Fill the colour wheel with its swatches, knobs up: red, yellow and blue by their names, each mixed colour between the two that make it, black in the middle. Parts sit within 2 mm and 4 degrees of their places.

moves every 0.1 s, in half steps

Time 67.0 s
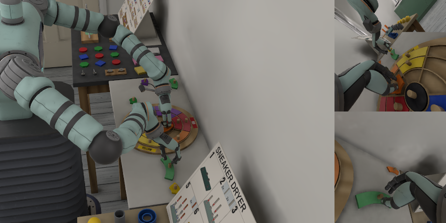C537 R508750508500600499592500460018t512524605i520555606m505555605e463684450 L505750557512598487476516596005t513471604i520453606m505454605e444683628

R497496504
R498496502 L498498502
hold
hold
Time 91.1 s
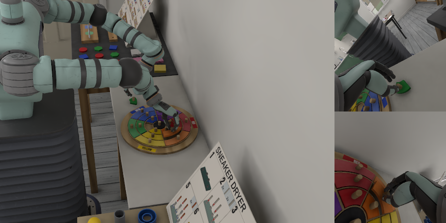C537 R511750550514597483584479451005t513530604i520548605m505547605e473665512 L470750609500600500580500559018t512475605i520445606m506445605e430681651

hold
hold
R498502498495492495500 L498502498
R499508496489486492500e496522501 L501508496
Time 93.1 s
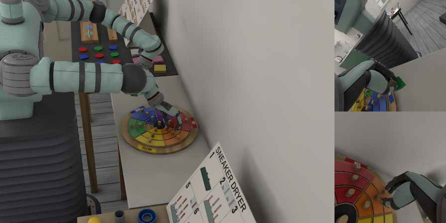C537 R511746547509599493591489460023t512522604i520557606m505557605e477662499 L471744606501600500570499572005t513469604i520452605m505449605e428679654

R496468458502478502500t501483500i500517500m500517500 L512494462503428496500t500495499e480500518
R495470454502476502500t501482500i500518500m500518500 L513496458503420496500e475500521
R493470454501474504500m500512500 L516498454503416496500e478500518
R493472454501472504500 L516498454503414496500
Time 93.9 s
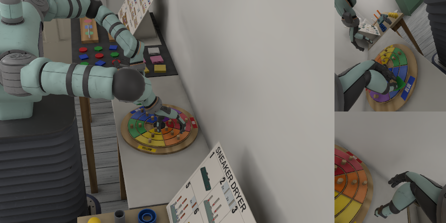C537 R509734528506600498600494499066t513500605i520579606m505578606e476648469 L478744588498600509454491589005t513468604i520452605m505449605e425676658

R495480454501474504500 L516496452504416499500
R493482454500472502500 L517496455504414499500
R493482456500472502500 L517496455504414499500
R493484456501474504500 L517498455504414501500
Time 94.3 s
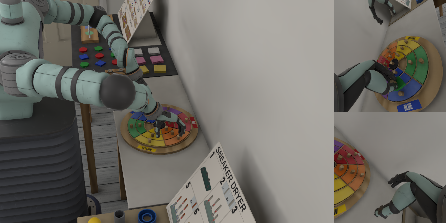C537 R508731518504600499598496520066t513500605i520579606m505578606e471643454 L482743578491599509410488543005t513468604i520452605m505449605e430685649

R493488454501474504500 L517498457504414501500
R493490454499472504500 L517498457504414503500
R495492456499474504500e473478464 L515500458504416503500e524518444
R494494460502476502500e475480470 L514504460504420503500e533518407
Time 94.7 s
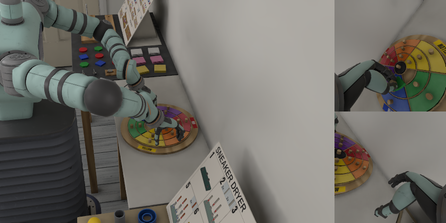C537 R506729508502600500592499540066t513500605i520579606m505578606e464639444 L485744568484599501403485480005t513468604i520452605m505449605e438691631

R494494468500478502500e479486475 L513512466505432503500
R495496474500484502500e486490487 L507520475504450503500
R497496485500492502500e495490497 L503522486502470500500
R497498495500496502500e500496502 L499520494500486500500
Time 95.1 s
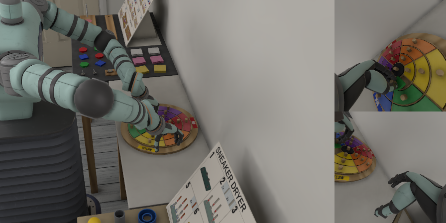C537 R506729502500600500586499551066t513500605i520579606m505578606e460636440 L488748562482598497419483444005t513468604i520452605m505449605e442694617

Re502500502 L498510500t500497499
hold
L498498502500500498500
hold
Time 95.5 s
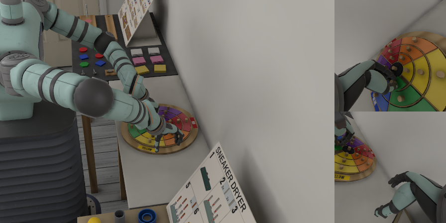C537 R506729502500600500585500552066t513500605i520579606m505578606e460636439 L488750562482598496420483442005t513469604i520452605m505449605e441695616

hold
hold
hold
hold
R497496504 L497496504
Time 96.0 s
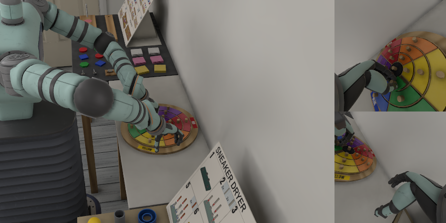C537 R506729502500600500585500552066t513500605i520579606m505578606e460636439 L488750562482598496420484442005t513469604i520452605m505449605e441695616

R497496505
hold
hold
hold
L498502498503506495500
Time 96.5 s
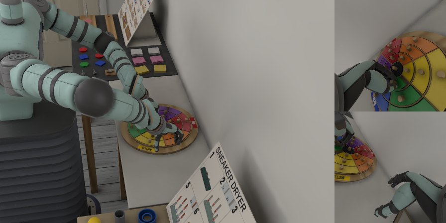C537 R506729502500600500585500552066t513500605i520579606m505578606e460636440 L488750562482598496420484442005t513469604i520452605m505449605e441695616

L497510495504512489500
L496510497504510493500
L498508500
L502504502500500498500
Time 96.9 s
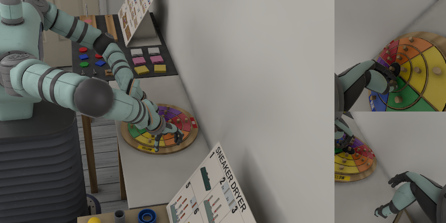C537 R506729502500600500585500552066t513500605i520579606m505578606e460636440 L488752561487599500416489447005t513469604i520452605m505449605e441696616

L504500503501500494500t500498500i500501500m500502500
L498502502504500478500t500499500m500501500
L488506500505500466500t500501500i500499500m500499500
L488504500503500476500i500498500m500498500
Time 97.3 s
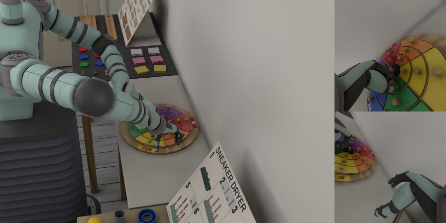C537 R506729502500600500585500552066t513500605i520579606m505578606e460636440 L489753561498600502415500447006t512470605i520452605m505449606e439699616

Lt500502500i500497500m500497500
L498498502500500498500t500503500i500497500m500497500
L500494502t500504500i500496500m500496500
L500476502t500504500i500496500m500499500
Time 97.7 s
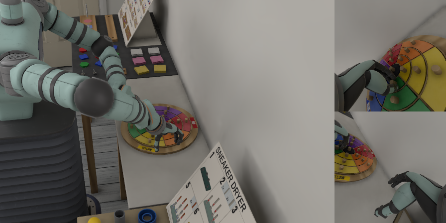C537 R506729502500600500585500552066t513500605i520579606m505578606e460636440 L488754561506600503416506447012t512472604i520449605m505446605e439699616

L497456504t500504500
L495448513500504500500e506480520
L494450529500510500500t500503500i500497501m500499500e504472540
L492454560500518502500t500508500i500492500m500493500e495466575
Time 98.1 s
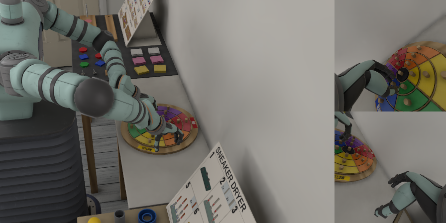C537 R506728502500600501585500552066t513500605i520579606m505578606e460636440 L488745563506600503414506449017t512476605i520446605m505445605e439695622

L491456586499526504500t500513500i500487500m500487500e481456604
L488458608499534504500t500517500i500484500m500483500e462444625
L485460622499538504500t500518500i500482500m500482500e442432633
L484464625499540504500e425426628
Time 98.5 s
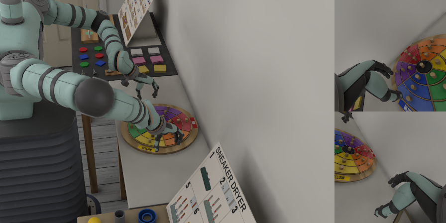C537 R506729502500600500585500552066t513500605i520579606m505578606e460636440 L485735587504600501404504472051t512492605i520429606m505428606e431684648

L484468625499540504500e412424611
L485474623499540504500e405424593
L486478620499538504500
L490482600499532504500
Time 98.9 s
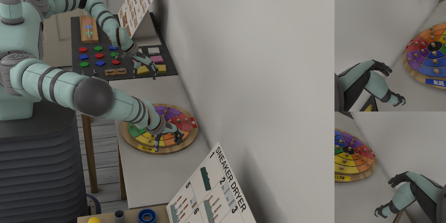C537 R506729502500600500585500552066t513500605i520579606m505578606e460636440 L482731610502600500400502499065t512500605i520422605m505422606e411667669

L493488576500524502500
L495494546500514502500
L498496520500506500500
L499496506500502500500
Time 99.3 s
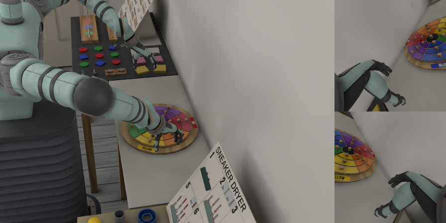C537 R506728502500600500585500552066t513500605i520579606m505578606e460636440 L481729625500600500401500515065t512500605i520422605m505422606e403661673

L498496502
hold
hold
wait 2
L498498498
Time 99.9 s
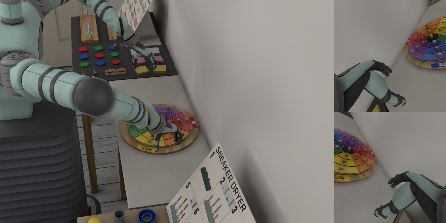C537 R506728502500600500585500552066t513500605i520579606m505578606e460636440 L481729625500600500401500515065t512500605i520422605m505422606e403660673

L499498496
hold
hold
hold
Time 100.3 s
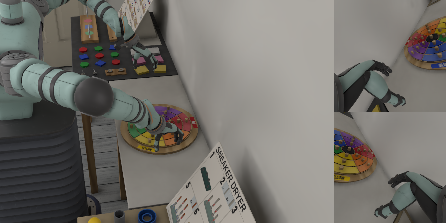C537 R506728502500600500585500552066t513500605i520579606m505578606e460636440 L481729625500600500401500515065t512500605i520422605m505422606e404661673

hold
hold
hold
hold
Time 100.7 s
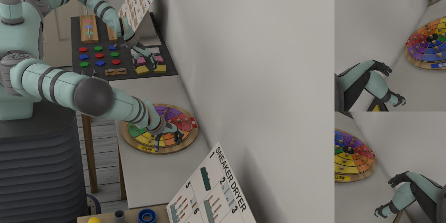C537 R506728502500600500585500552066t513500605i520579606m505578606e460636440 L481729625500600500401500515065t512500605i520422605m505422606e404661673

hold
hold
hold
hold
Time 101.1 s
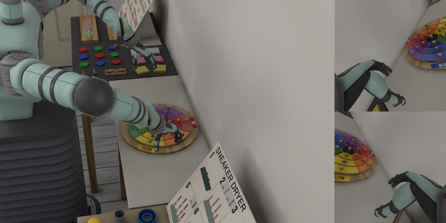C537 R506728502500600500585500552066t513500605i520579606m505578606e460636440 L481729625500600500401500515065t512500605i520422605m505422606e404661673

done
